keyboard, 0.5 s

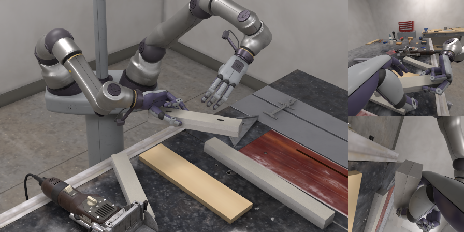R 57 937 1416, 87 35 -35, 36 5 93, 43, tips 18 21 137, 25 81 138, 5 81 137, -11 28 71. L 147 857 1435, -51 86 3, 22 10 97, 79, tips 17 -4 137, 27 -99 138, 6 -99 138, -16 -100 134. Camera 1934, 2 55 84, 100 -4 0

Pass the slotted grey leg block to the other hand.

R> d4 r4 w19 k2 q4 l1 x15 L> d1 f3 s7 i1 e3 l1
